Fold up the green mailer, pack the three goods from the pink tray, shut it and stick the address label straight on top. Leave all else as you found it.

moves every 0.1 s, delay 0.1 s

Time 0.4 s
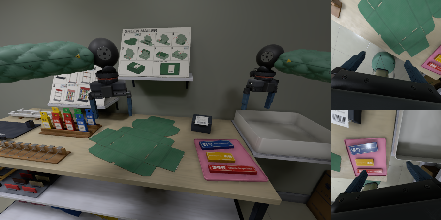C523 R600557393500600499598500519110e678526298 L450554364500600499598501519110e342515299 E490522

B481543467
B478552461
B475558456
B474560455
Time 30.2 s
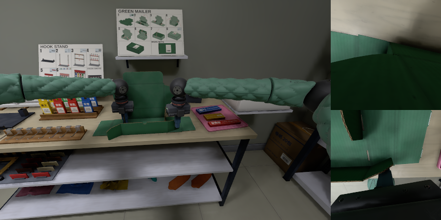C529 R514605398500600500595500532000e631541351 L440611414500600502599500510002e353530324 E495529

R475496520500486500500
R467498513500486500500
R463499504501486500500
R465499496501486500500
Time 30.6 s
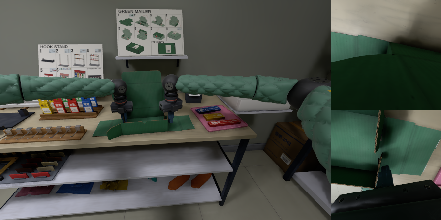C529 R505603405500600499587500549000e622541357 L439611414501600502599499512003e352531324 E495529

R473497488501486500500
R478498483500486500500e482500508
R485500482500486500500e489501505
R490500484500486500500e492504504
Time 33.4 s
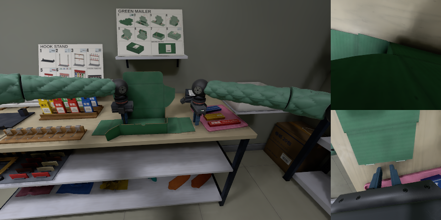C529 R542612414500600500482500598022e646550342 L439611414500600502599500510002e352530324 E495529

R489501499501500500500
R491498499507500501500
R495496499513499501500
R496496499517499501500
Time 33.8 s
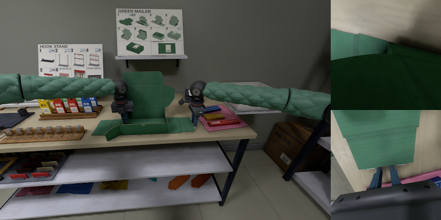C529 R540612413500600507483493598022e645551342 L439611414500600502599500511002e352530324 E495529

R496496499517501502500e509499492
R495497499511511504500
R494498499504519508500
R494497499499514517500
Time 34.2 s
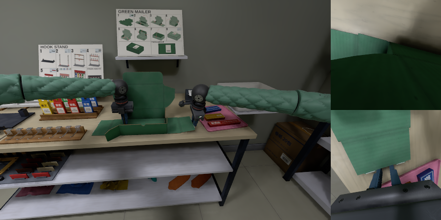C529 R540612414499597525489475596022e650550339 L439611414500600502599500511002e352530324 E495529

R494495499498505525500
R494494499498502530500
R494494499498500529500
R493491499495497522500e512514487 Le505510507
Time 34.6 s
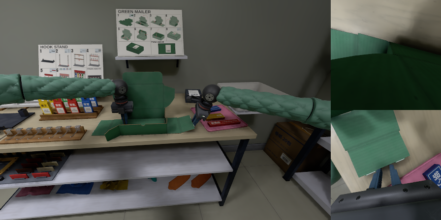C529 R538610413468592523511479597022e658557331 L439611414500600502599500511002e352530324 E495529

R492487499492494511500
R483477500490491509500
R476471499487491511540
R475469498483502510500
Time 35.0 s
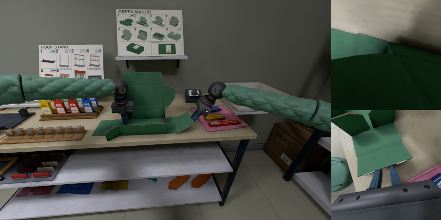C529 R534604413450586507504494600022e660560329 L439612414500600502599500511002e352531324 E495529

R477471498479515506500
R478475497477526503500e485488516
R478482498476533500500e486485513 Le506509507
R474488498475536499500e484487515
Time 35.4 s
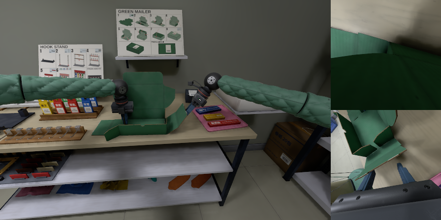C529 R525593412443582496528524593062e654558335 L439612414500600502599500510002e352530324 E495529

R470493498475537499500e481488517
R467497498475537499500e479487518
R464500497474538498500e477488519
R463503497475536498500e475491520
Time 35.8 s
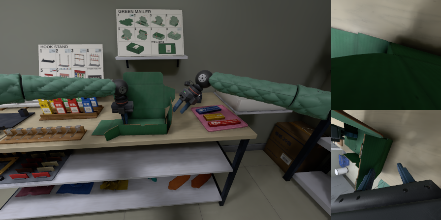C529 R512591411443582496569551551062e648551340 L439611414500600502599500511002e353530324 E495529

R462505497476534499503e472491521
R469503499486521500500
R475502499495509499505
R479502498
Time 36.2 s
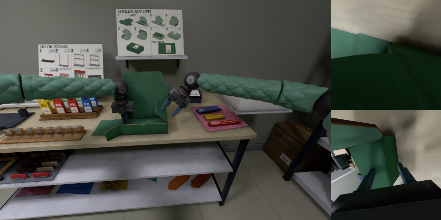C529 R499592410443582496582557507066e639546347 L439611414500600502599500511002e353530324 E495529

R483504498501500496496
R488508501507500485500
R494510505513501474492e463460517
R497514507518503468500
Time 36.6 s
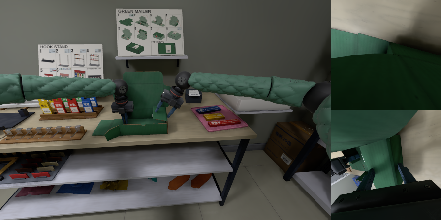C529 R493595410455589501589545508061e631542351 L439611414500600502599500511002e352530324 E495529

R498519509521505468495
R501522511523505476500
R502523513524504485492e472485509
R505519512521503493500
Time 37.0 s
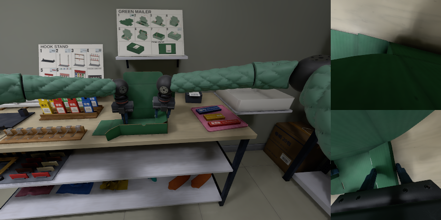C529 R494601414493595531600505509050e616524357 L440611414500600501599500511002e354530325 E495529

R504515509517501498487
R508508506510500501500
R507506502504500501478
R509502501501500500500
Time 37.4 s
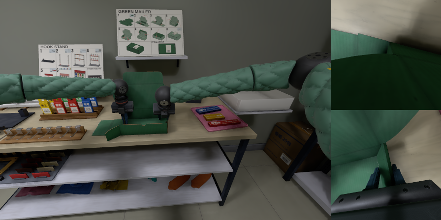C529 R496606418496587550600500507028e614523357 L439611414500600501599500511002e353530325 E495529

R504500500500499500490
R503500501500500499491
R502500500500500499492
R501500500501500499492
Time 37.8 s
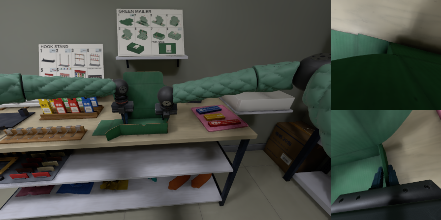C529 R498606418496587550600500508014e617523356 L440611414500600501599500511002e353530324 E495529

R501500500501500499493
R501500500500500499494
R500500500500501499495
R500500500500501500495
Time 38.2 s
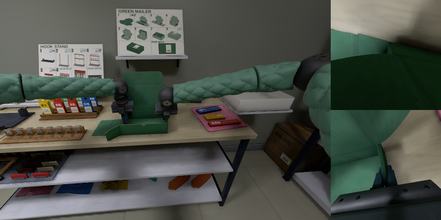C529 R498606417496587550600500508010e617523355 L439611414500600501599500511002e353530324 E495529

R500500500500500500495
hold
hold
R499500500
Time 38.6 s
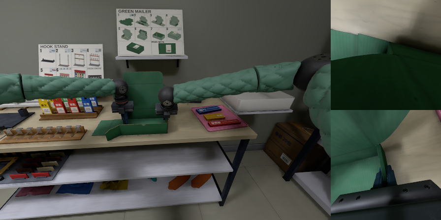C529 R499606418496587550600500508009e617523355 L439611414500600501599500511002e353530324 E495529

hold
hold
L500506498499501500500
L499500499500500500520
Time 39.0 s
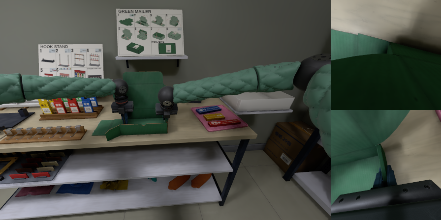C529 R498606417496587550600500508009e617523355 L439611414500600501599500511002e353530324 E495529

L500499499
hold
hold
hold
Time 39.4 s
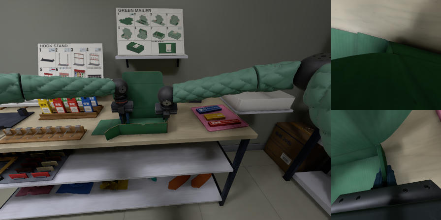C529 R498605417496587550600500508009e617523354 L439611413500600501599500511022e353530323 E495529

hold
R501500499500500500500 L500496499
L500489497
L501479495
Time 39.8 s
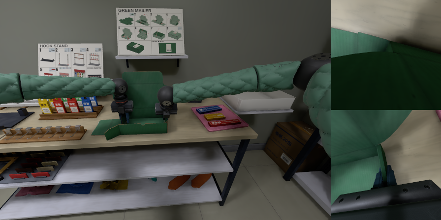C529 R498605417496587550600500508009e617523354 L439611413500600501599500511022e353530323 E495529

L501469491e500490497
L501462488e499487495
L502458483e498484493
L502464476500500500478e495487491
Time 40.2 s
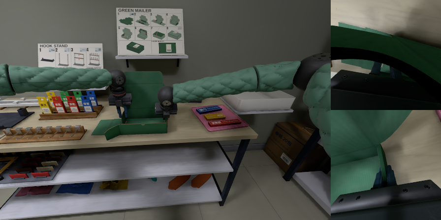C529 R498605417496587550600500508009e617523355 L440597409500600502599500511022e351524320 E495529

L501477463e489492486
Re496502502 L499494452499501500500e483500483
L499502447e481504482
L499504447e482504482
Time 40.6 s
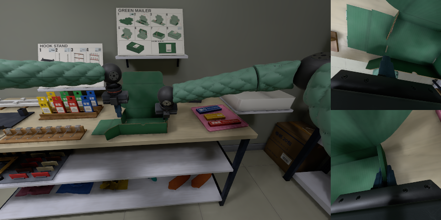C529 R498605417496587550600500508009e617522355 L440590393500600501599500510000e345519312 E495529

L499509449499501500500e483506483
L500518454e486512488
L501532471499501500500e492518498
L499543487e498520506
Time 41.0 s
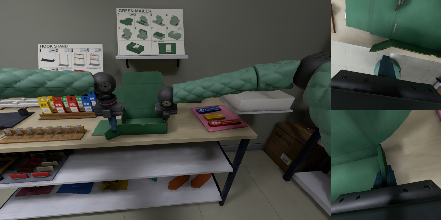C529 R498606417496587550600500508009e617522355 L440596373500600501600500509000e337521303 E495529

L490530502
L481510511500501500500
L477498520500506500500
R501500499500500500500 L478495527500511500500
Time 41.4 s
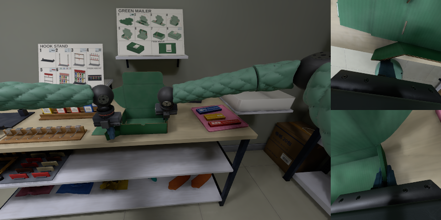C529 R498606417496587550600500508009e617522355 L434607375500600500600500507000e334527302 E495529

L486495531500514500500e507503510
L495496530500514501500
L505496529500514501500
L513496529501514500500
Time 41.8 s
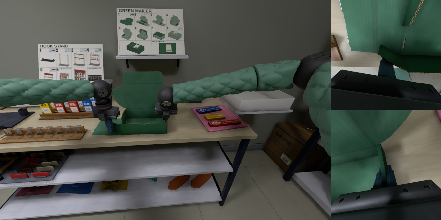C529 R499606417497586550600500507009e617522355 L429605388500600500599500487000e336528304 E495529

L522496525501515500500
L528497518501514500500e526499528
L532498509500514500500
L532498501500514500500
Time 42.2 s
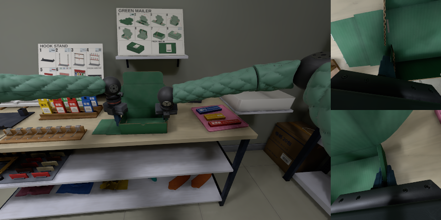C529 R499606417497586550600499507009e617522355 L438604397500600500594500467000e344528313 E495529

L528499494500514500500
L523499490501514500500
L519500488501514500500
L514500488500514500500e509501508
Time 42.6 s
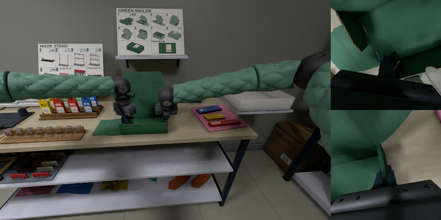C529 R499606417496586550600500508009e617522354 L449604395500600500585500448000e349528319 E495529

L508499490500514500500
L505496494500515500500
L500486500500519500500
L496474507500523500500
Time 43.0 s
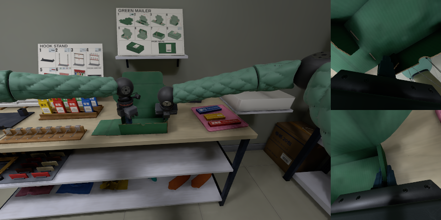C529 R498605417496586550600500508009e617522354 L452604392500600500574500433000e350527320 E495529

L493467510500524500500e502494500
L491469510500524500540e502494500
L485476514500525500540
L479485517500525500540
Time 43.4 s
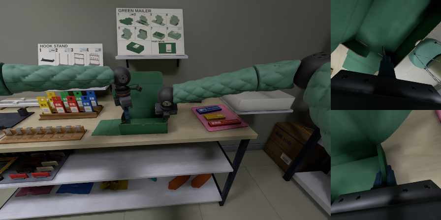C529 R498606417496586550600500508009e617522355 L449592397500600500543500410003e350524319 E495529

L476498519500525500540
L477505519500523500534e500510503
L486506512500515501500e502507504
L495500504501506501500
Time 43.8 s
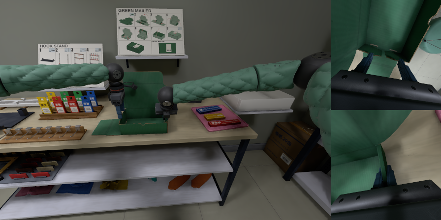C529 R499605417496586550600500508009e617522354 L439591405501600499511499401070e348527317 E495529

hold
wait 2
L501499499
L502498498
hold
